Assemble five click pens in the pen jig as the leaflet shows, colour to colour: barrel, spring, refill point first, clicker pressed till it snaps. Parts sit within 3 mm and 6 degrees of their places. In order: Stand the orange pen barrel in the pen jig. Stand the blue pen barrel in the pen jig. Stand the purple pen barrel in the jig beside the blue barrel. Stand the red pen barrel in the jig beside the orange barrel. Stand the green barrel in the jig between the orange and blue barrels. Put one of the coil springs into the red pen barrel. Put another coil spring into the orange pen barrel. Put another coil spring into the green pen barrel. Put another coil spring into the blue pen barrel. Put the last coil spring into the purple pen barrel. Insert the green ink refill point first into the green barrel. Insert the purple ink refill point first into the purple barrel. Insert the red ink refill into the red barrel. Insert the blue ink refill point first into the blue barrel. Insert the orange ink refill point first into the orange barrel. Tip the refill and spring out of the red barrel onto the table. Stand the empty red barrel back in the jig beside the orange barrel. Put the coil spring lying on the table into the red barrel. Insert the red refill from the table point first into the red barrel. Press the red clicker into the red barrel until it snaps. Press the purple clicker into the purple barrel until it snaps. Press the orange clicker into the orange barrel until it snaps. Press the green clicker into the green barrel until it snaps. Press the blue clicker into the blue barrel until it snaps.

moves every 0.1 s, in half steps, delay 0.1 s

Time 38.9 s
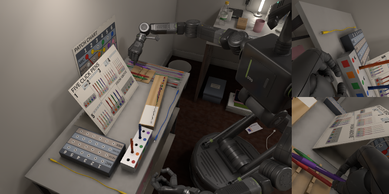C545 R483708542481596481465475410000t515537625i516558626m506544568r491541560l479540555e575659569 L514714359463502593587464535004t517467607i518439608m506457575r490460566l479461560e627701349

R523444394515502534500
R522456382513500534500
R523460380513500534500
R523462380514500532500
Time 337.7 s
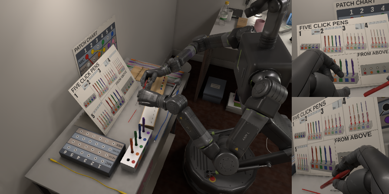C545 R499705484461545420408481534000t515539624i525555626m506552625r490542558l478542553e591688574 L498691447473574562591541490011t515472624i516435626m507457574r490460566l478461559e582705366

R492478487 L494536574505494511500
L494534570503494508500
L496528556503494506500
L499518540
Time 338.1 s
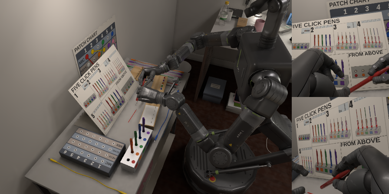C545 R497701481463546419407482533000t515539624i525555626m506552625r490542558l478542553e587684572 L496697459467571562588546494011t515472624i516435626m507457574r490460566l478461559e583713380

L501510520501498504500
hold
hold
hold
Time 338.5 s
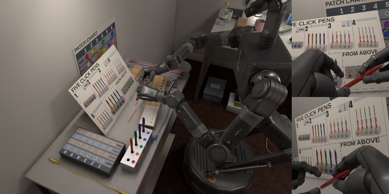C545 R497701481463546419407482533000t515539624i525555626m506552625r490542558l478542553e587684573 L496701466463569562587549497011t515472624i516435626m507457574r490460566l478461559e584717386

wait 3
R500498498 L500496498
hold
L500498498
hold
hold
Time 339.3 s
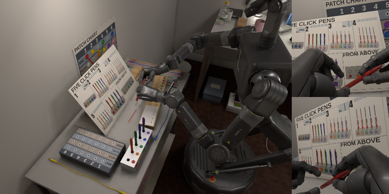C545 R496701481463546419407482533000t515539624i525555626m506552625r490542558l478542553e587684572 L495701466463569562587549497011t515472624i516435626m507457574r490460566l478461559e584716386

hold
L497506506
L494514511502498498500
L492518517
L492518517502500498500
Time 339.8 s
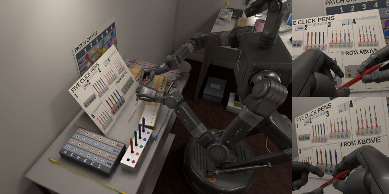C545 R497701481463546419407482533000t515539624i525555626m506552625r490542558l478542553e587684572 L495702467463569562587549497011t515472624i516435626m507457574r490460566l478461559e584717387

L490518515
L492514513502500500500
L495508507
hold
